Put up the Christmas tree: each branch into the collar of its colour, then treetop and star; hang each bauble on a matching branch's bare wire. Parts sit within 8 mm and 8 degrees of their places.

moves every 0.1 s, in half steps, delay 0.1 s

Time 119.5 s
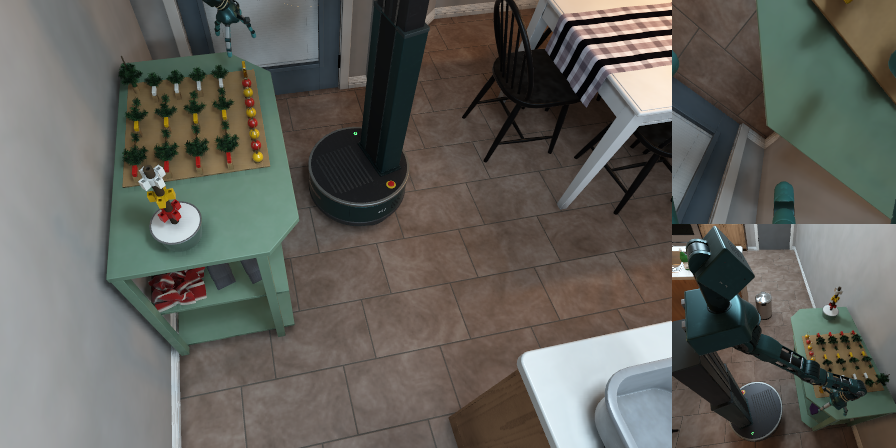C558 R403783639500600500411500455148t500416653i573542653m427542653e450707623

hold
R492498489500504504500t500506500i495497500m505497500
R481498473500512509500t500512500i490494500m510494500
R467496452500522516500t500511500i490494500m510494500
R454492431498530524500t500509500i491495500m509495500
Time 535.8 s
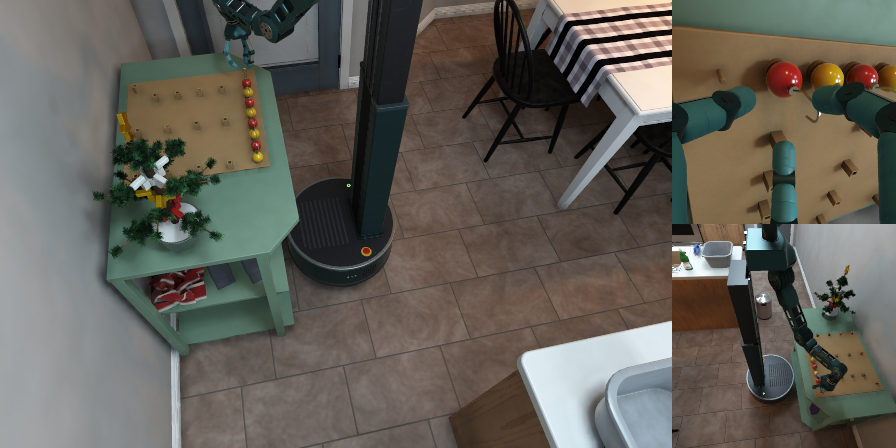C558 R416783605509592462484464408046t500469652i527516652m473516652e457716567

R505550478498500502500
R505550478
R505544482
R503536486
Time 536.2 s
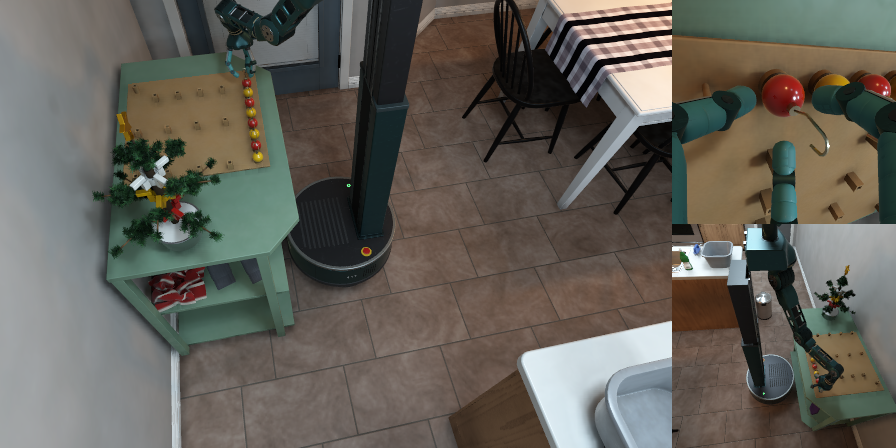C558 R417792601508592461485463409046t500469652i527516652m473516652e458717565

R501526490
R502518492
R500510496
hold
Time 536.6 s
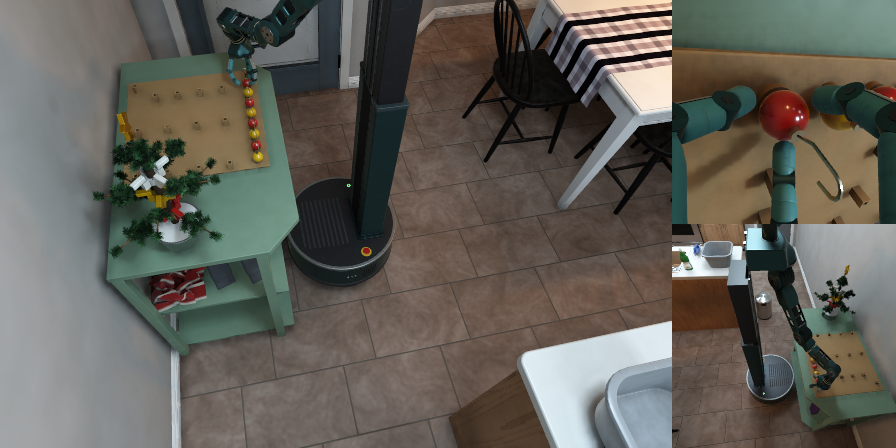C558 R418798598508592461485463408046t500469652i527516652m473516652e458717564

hold
Rt500503500i498499500m502499500
Rt500505500i496498500m504498500
Rt500505500m504498500
Rt500505500i496498500m504498500
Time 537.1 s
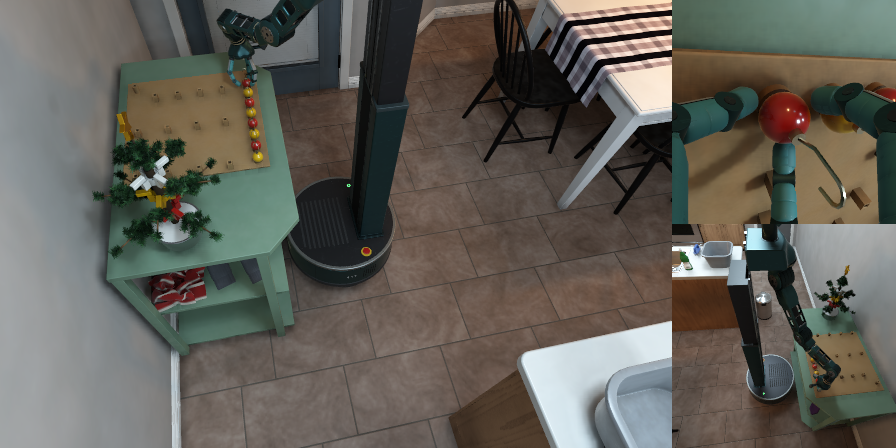C558 R417799598508592461485463408042t500471652i526515652m475515652e458717564

Rt500505500i496498500m504498500
Rt500499500i496498500m504498500
Rt500502499i497498499m503498499
Rt500506497i493496496m507496496
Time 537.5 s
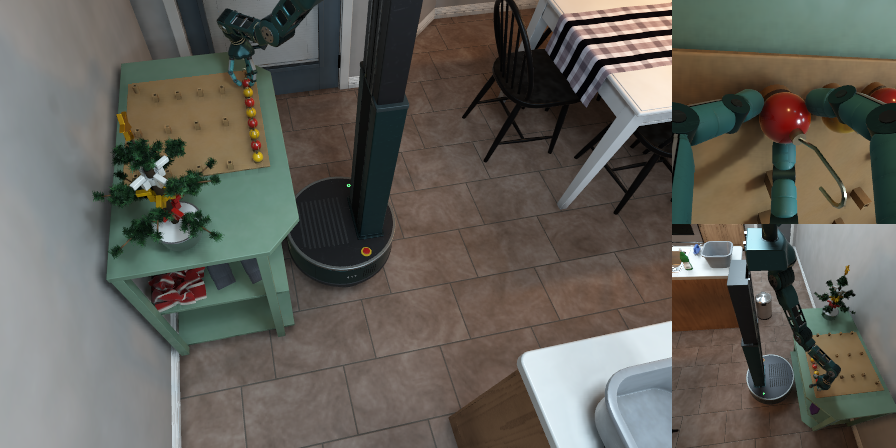C558 R418799598508592461485463408036t500474653i523513653m478513653e458717564

Rt500510496i489494494m511494494
Ri489494495m510494495
Ri490494496
R500498498506496502500
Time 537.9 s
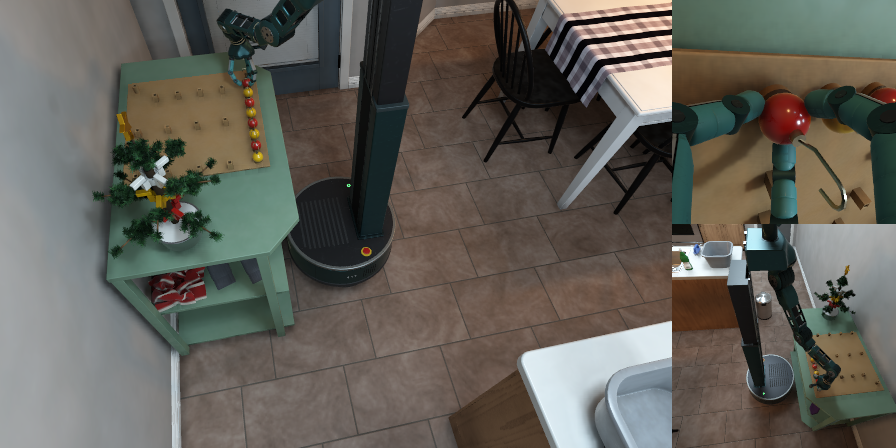C558 R417799598508592461485463408033t500476652i522513652m478512652e458717564

R500498498512492503500
R502498496518488507500
R502496496523484509500
R502498494525482511500
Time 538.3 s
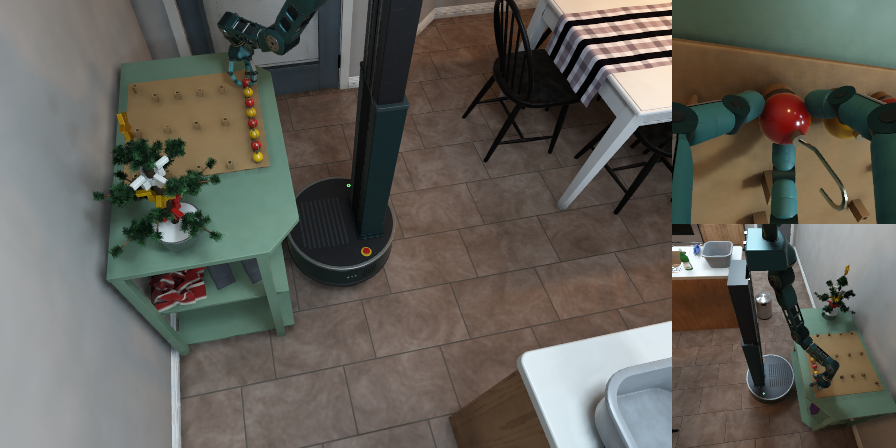C558 R418799598507596472492472404033t500476652i522513652m478512652e462721559

R502498494527480510500
R502498494529480510500
R502500496529480510500
R502500496527482510500
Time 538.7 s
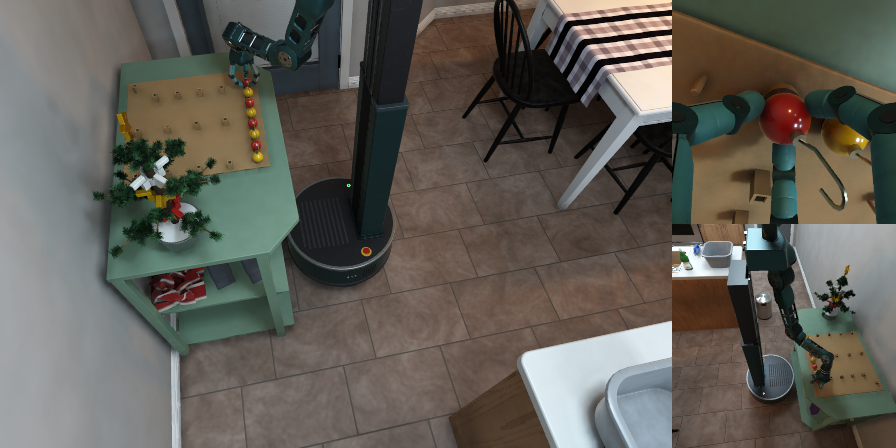C558 R418798597502600493508493401033t500476652i522513652m478512652e471728549

R502500494527482510500
R502502496527482512500
R502502496527480512500
R502502496527480510500
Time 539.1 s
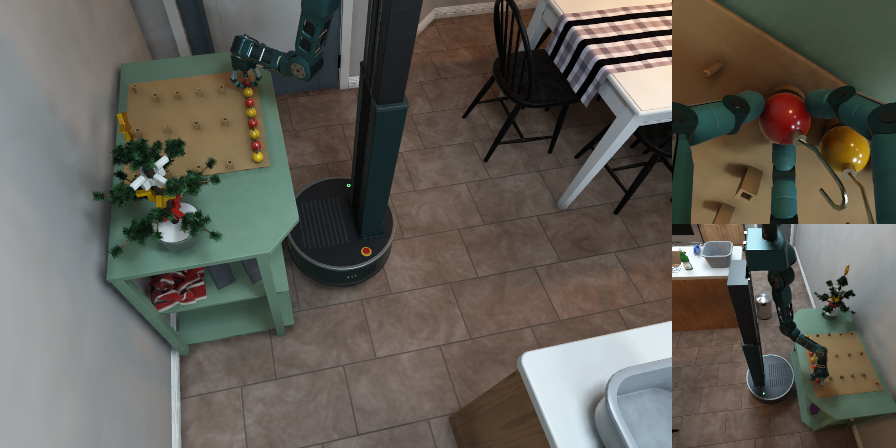C558 R418798597493599513522514404033t500476652i522513652m478512652e481731541

R504502496527482510500
R504502496527484510500
R502504496523484509500
R502504498516488507500
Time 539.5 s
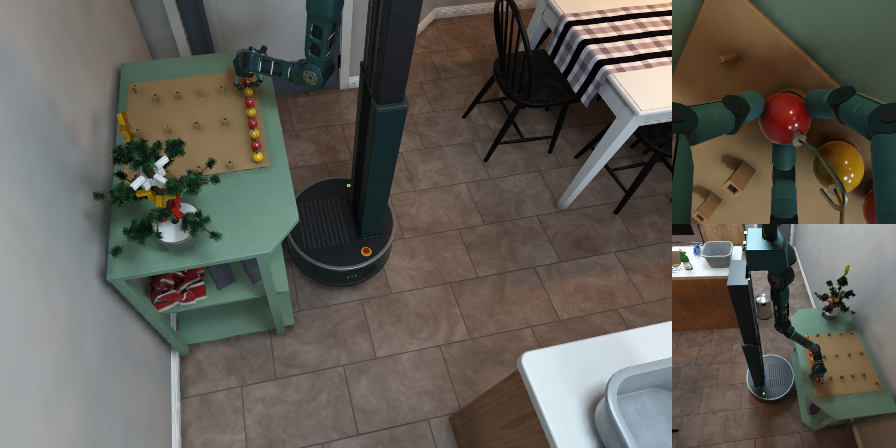C558 R418798597483594531533535412033t500476652i522513652m478512652e490733535

R502502498512492505500t500506498i493495497m507495497
Rt500502499i497498499m502498499
R500502500502498500500t500499500i501500500m499500500
Rt500499500i501501500m499501500
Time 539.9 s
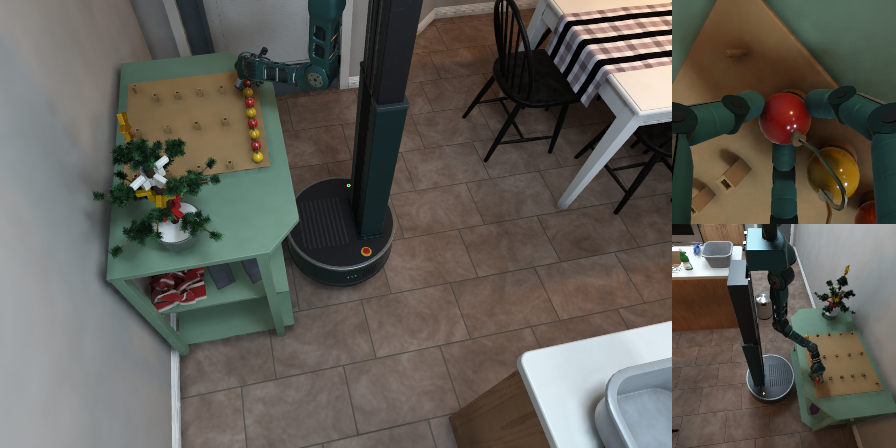C558 R418799596478591537536542417034t500475652i522513652m478513652e493733533

Rt500498500i502501500m499501500
Rt500498500i502501500m498501500
Rt500497500i502501500m498501500
Rm498501500
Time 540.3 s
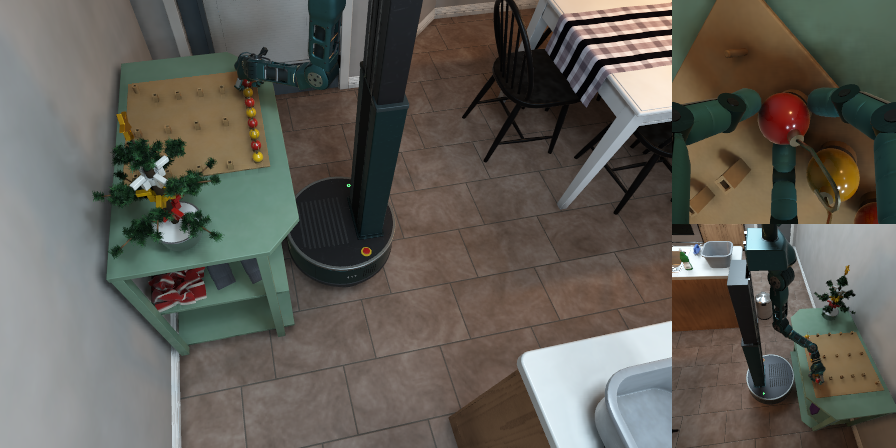C558 R418799597479591537537542417039t500472652i525514652m476514652e493733533

Rt500498500i502501500m498501500
Rt500498500
hold
R498498502494502494500
R498498502487502489500
R498498504481502483500m499500500
